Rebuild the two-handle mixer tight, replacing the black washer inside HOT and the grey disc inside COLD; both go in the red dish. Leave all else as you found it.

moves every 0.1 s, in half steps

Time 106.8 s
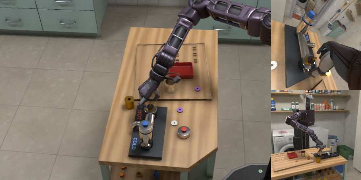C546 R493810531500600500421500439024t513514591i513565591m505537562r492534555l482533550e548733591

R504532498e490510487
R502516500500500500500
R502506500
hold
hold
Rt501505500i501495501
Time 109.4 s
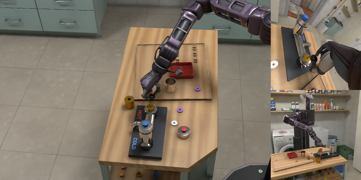C546 R495801537500600500415500448010t514522591i515554592m505537554r492534549l483534545e554730597

R545506581500530500500
R553512596502536500500
R555518602502540500500
R555522602500540500500
R553526602500540500500
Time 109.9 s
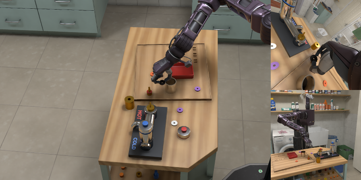C546 R508805560500600500403500476011t514522591i515554592m505538553r492535548l482534543e572730609

R553528602500540498500e576496529
R553528602502540498500e574498525
R553528600502540500500e571498521
R553530602502540500500e565496516
R553532598500540500500e558500511
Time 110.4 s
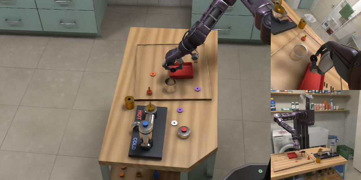C546 R521812586500600500401500511011t514522591i515554592m505538553r492535548l482534543e590729615

R548532591500538500500e549502508
R540530578500532500500e539504505
R530522559502524500500
R519516538502516500500
R510508517
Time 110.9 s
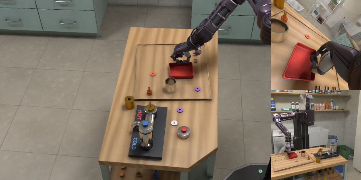C546 R530818604500600500406500535011t514522591i515554592m505538553r492535548l482534543e599730616

R503502506
hold
hold
R499500496500502500500
hold
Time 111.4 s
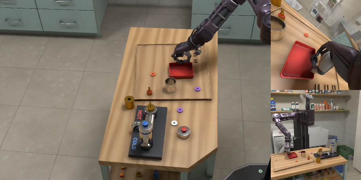C546 R531819605500600500407500536011t514522591i515554592m505538553r492535548l482534543e599730616

R499500496500500500500
R499500494
R498504486
R498512484e477504497
R498522488e469502496
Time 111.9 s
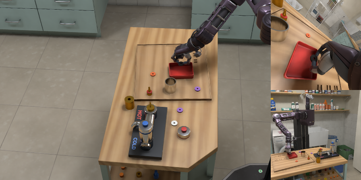C546 R530820603500600500407500536011t514522591i515554592m505538553r492535548l482534543e597730616

R499530496e469502496
R500532498e465502494
R500528498e463502493
R500524498e469500494
R500518498e477502495
